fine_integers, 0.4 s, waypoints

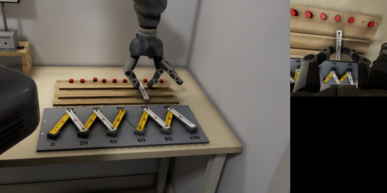R 686 -27 45, 2 -2 -100, 67 -75 2, 26, tips 0 -26 176, 30 124 157, 0 24 178, -30 125 157. Camera -144 -406 520, 79 35 -50, 45 -89 10
68640,-2737,4544,29151,11109,143,2620,0,-2583,17579,3034,12436,15712,0,2366,17849,-3034,12479,15693

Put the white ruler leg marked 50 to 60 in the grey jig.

68626,-2809,2292,29150,11103,148,2584,0,-2632,17574,3034,12368,15752,0,2293,17846,-3034,12483,15719
